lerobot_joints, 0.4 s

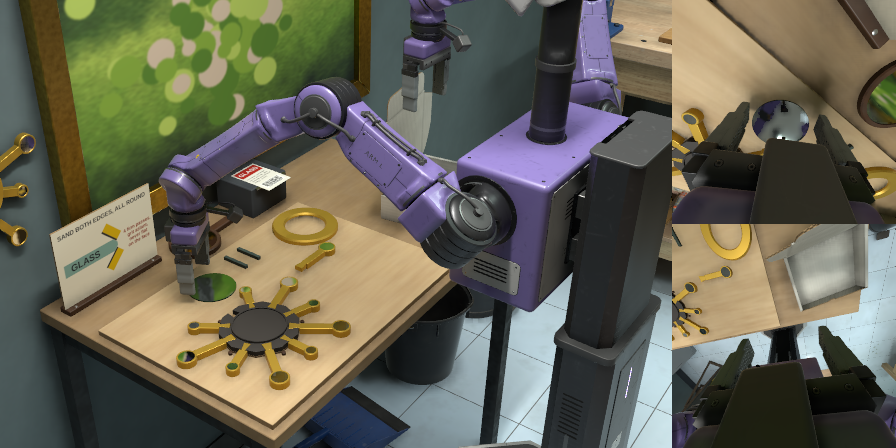R joints 156 31 65 109 0 -109 99, 350 -80 334, 0 0 -100, 0 -100 0, 94. L joints 126 1 -16 76 33 -61 26, 587 350 45, 0 0 -100, 50 -87 0, 94. Torso joints 651. Base. Camera -540 1318 1035, 53 -67 -52, -78 -62 -1
{"right_j1.pos": 155.6, "right_j2.pos": 31.4, "right_j3.pos": 65.1, "right_j4.pos": 108.6, "right_j5.pos": 0.0, "right_j6.pos": -109.0, "right_j7.pos": 99.3, "right_grip.pos": 100, "left_j1.pos": 126.4, "left_j2.pos": 1.1, "left_j3.pos": -16.3, "left_j4.pos": 76.3, "left_j5.pos": 32.6, "left_j6.pos": -61.1, "left_j7.pos": 25.8, "left_grip.pos": 100, "t1.pos": 651.1, "forward.pos": 0.0, "left.pos": 0.0, "turn_left.pos": 0.0}

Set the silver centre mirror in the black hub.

{"right_j1.pos": 155.7, "right_j2.pos": 31.4, "right_j3.pos": 65.1, "right_j4.pos": 108.7, "right_j5.pos": 0.0, "right_j6.pos": -109.0, "right_j7.pos": 99.3, "right_grip.pos": 100, "left_j1.pos": 124.8, "left_j2.pos": 1.0, "left_j3.pos": -15.8, "left_j4.pos": 77.4, "left_j5.pos": 32.2, "left_j6.pos": -57.8, "left_j7.pos": 24.5, "left_grip.pos": 100, "t1.pos": 651.2, "forward.pos": 0.1, "left.pos": 0.0, "turn_left.pos": 0.0}
